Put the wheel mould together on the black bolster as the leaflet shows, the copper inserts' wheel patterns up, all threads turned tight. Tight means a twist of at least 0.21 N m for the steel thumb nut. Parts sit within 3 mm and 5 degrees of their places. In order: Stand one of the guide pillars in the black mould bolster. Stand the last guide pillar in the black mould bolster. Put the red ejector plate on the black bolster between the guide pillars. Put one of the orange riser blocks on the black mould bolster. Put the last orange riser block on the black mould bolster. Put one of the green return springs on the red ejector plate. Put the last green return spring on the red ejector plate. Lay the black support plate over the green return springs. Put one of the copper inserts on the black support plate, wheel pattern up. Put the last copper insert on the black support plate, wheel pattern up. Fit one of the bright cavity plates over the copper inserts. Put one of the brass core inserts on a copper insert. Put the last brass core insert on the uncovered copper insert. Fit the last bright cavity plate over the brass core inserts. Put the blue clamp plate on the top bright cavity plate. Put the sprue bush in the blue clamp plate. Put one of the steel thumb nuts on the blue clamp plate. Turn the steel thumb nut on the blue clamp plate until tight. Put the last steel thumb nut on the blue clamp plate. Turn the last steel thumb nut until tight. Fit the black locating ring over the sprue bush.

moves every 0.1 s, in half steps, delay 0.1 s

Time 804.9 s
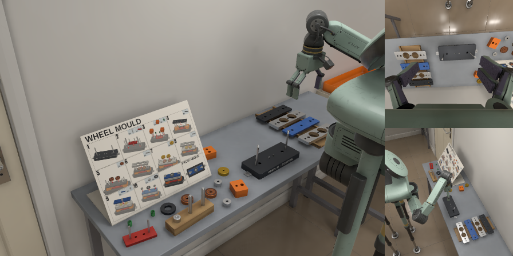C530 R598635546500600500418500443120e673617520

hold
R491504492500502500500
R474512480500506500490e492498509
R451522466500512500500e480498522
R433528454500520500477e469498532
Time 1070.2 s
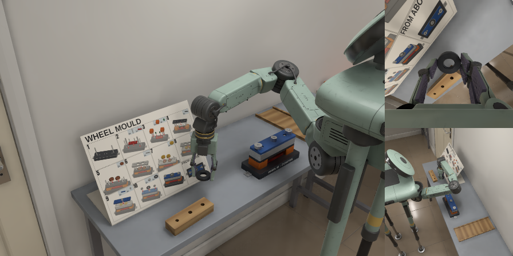C530 R513689507499600500598501480050e586625561

R592470565501532498500
R592470565499532497500
R590470564499532497500
R592470565501532498500e627500487
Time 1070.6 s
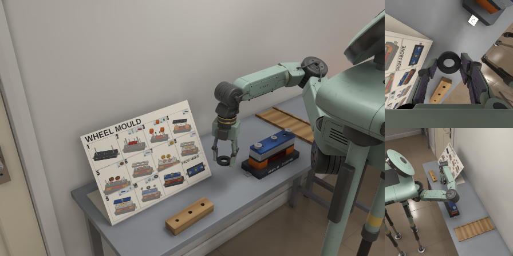C530 R532683520499600500591500458050e613623562

R589470562501530498500e623506481
R590470564499530497500e623508472
R590470564499530497500e615512464
R592470565501528498500
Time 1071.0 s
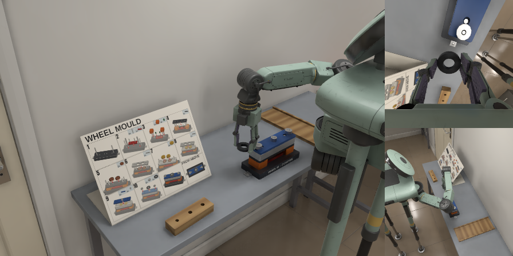C530 R551677533500600500579500439050e638625556

R590472564501526498500
R590476564501524498500
R586484563500522500500e586508441
R576502556500520500500e574496438
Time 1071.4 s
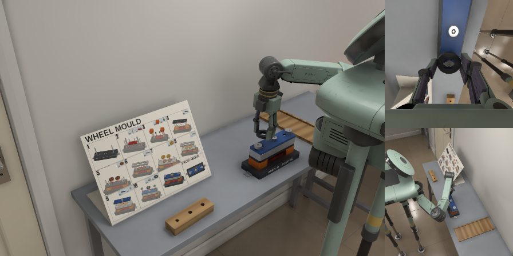C530 R569672546500600500568500427050e658628545

R560520543501516498500e553500453
R533534525501508498500e529512478
R511536509
R499524502
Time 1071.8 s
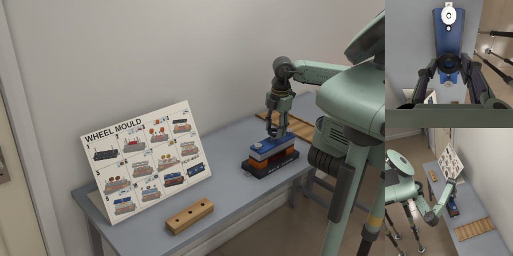C530 R578678552500600500562500422050e666630538

hold
R500500500
hold
R500500500
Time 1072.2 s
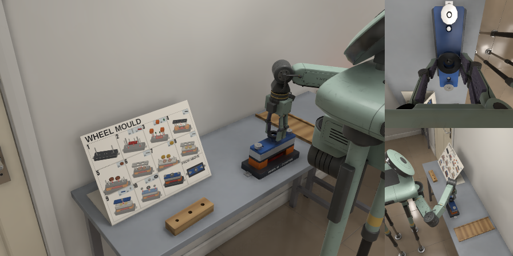C530 R578679552500600500562500422050e666630538

R500502500
R500506500
R500508500
R500506500
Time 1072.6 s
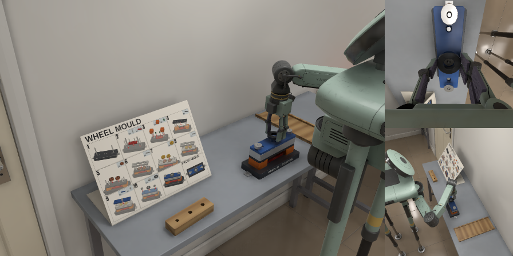C530 R577680552500600500562500422050e666631539

R500504500
R500504500
hold
hold
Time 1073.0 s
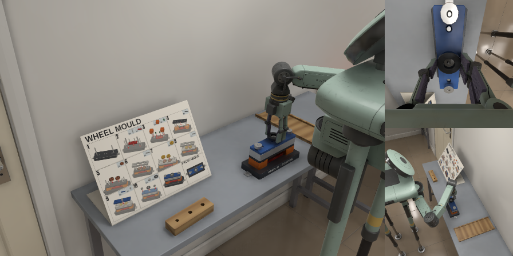C530 R577681552500600500562500422050e666631539

hold
R502502501
R502506501
R500510500
R500510500
R500510500
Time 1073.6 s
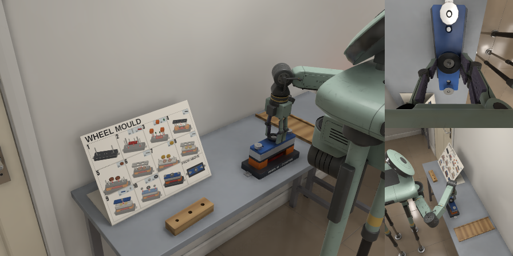C530 R578683552500600500562500422050e666632539

R500508500
R498506499
hold
hold
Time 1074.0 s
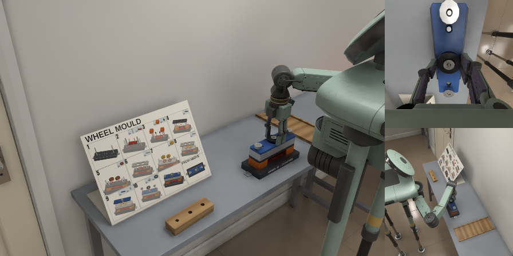C530 R578684552500600500562500422050e666632539

R500500500
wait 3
R500500500500500500510
hold
hold
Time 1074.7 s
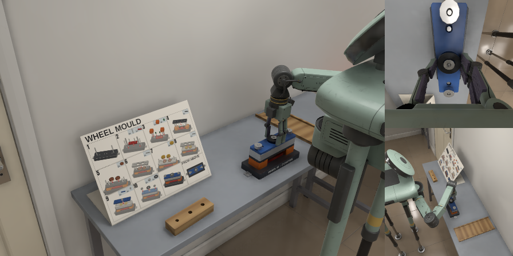C530 R578684552500600500562500422058e666632539

hold
hold
hold
R500480500500500500504
R500458500500500500529
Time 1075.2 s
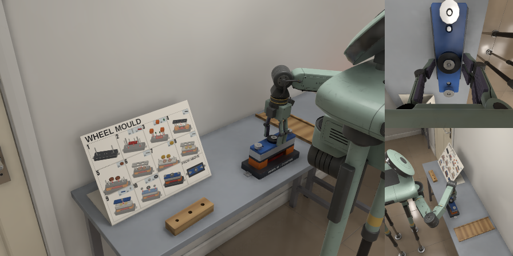C530 R578684552500600500562500422060e666632539

R504428502
R508412506
R521406518
R532418527e507482483
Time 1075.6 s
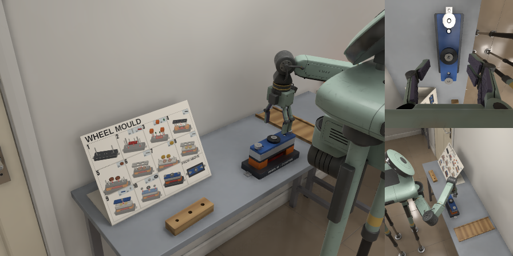C530 R580666553500600500562500422089e666625536

R536440528e510494487
R529462523
R516484513
hold
